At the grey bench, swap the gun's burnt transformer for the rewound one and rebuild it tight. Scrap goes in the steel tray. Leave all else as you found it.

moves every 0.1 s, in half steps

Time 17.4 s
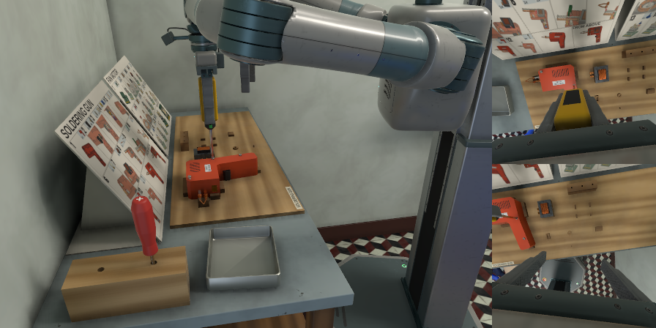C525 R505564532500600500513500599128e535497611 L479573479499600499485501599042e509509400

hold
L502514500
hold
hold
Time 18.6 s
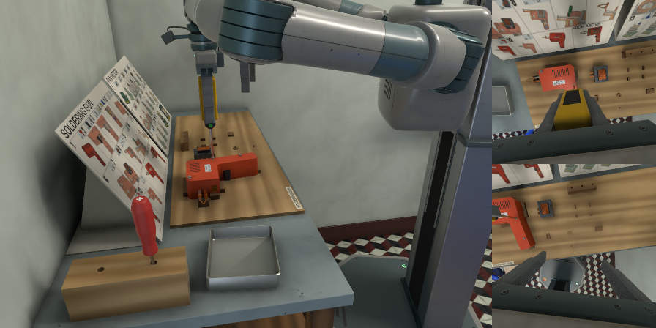C525 R505564532500600500513500599128e535497611 L479572479499600499485501599042e509509400

L502514500
hold
hold
hold
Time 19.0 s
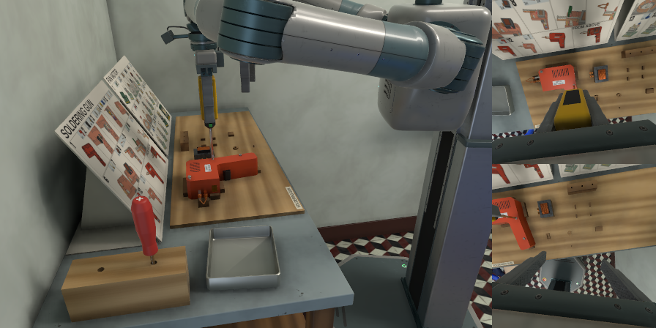C525 R505564532500600500513500599128e535497611 L479572479499600499485500599042e509509400

hold
L504506498
L502498498
L502492498
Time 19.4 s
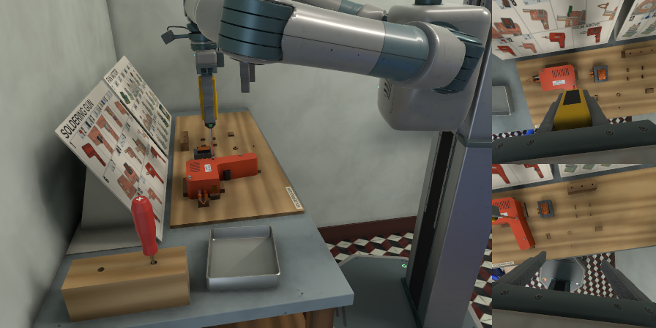C525 R505564532500600500513500599128e535497611 L479572479499600500485500599042e509509400

L504486500
L510484502
L520484505
L546480512
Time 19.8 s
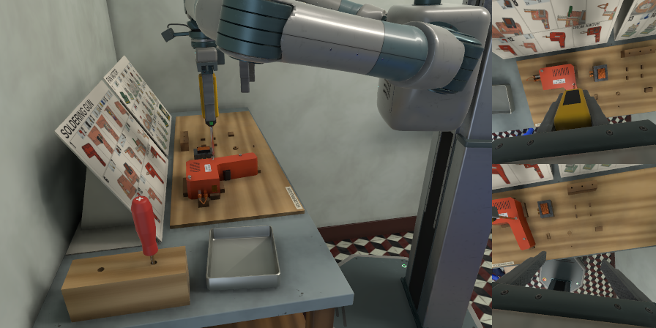C525 R505564532500600500513500599128e535496612 L480570479500600500485500599042e509508400

L571476517
L591484522
L593500522
L567506517e498498506
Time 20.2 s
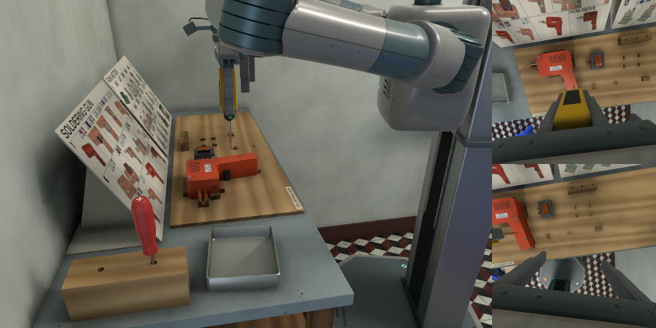C525 R505564532500600500513500599128e535496612 L494568483499600500485500599042e510506400

Le498500504
L510500502
hold
hold
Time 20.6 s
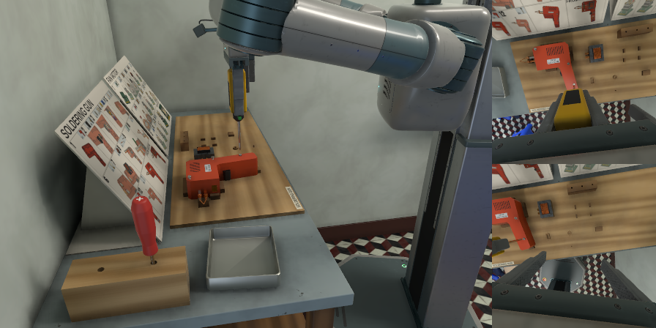C525 R505564532500600500513500599128e535496612 L497569484500600500485500599042e509505400

L504498500
L504506500
L504518498500500502500
L504528498
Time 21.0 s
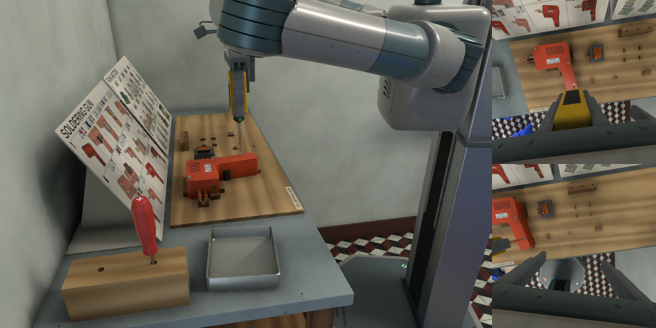C525 R505564532500600500513500599128e535496611 L498571484499600500485500599042e509506400

L504530500
L502526500
L502524500
L502520500
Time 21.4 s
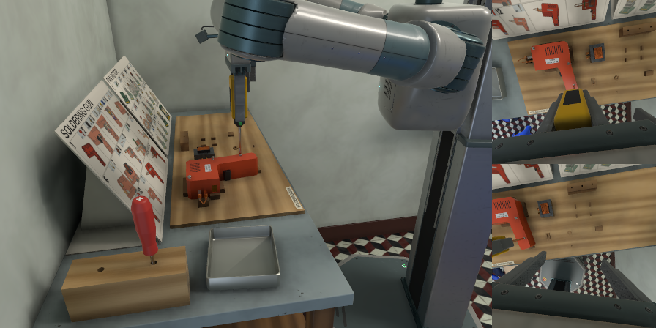C525 R505563532500600500513500599128e535496612 L498573484498600500485500599042e509508400

L500518500
L502516498
L502514498
hold
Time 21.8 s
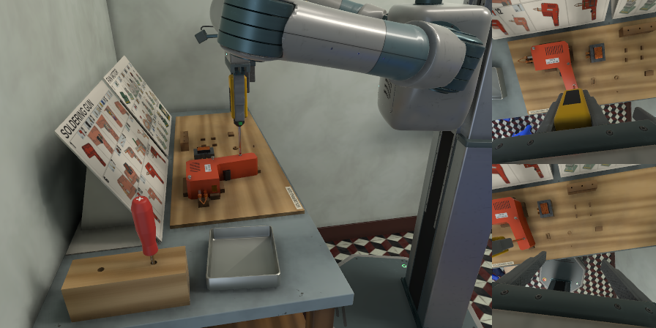C525 R505564532500600500513500599128e535497611 L498573484499600500485500599042e509508400

hold
hold
hold
L502514500
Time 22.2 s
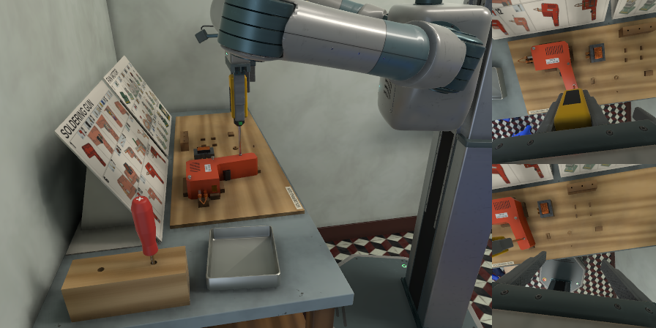C525 R505564532500600500513500599128e535497611 L498573484499600500485500599042e509508400

hold
L502514500
hold
L502514498
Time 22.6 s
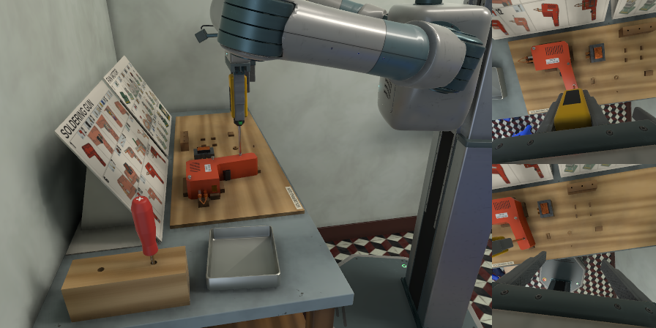C525 R505564532500600500513500599128e535497611 L498572484499600500485500599042e509508400

L502512498
hold
hold
L502514500
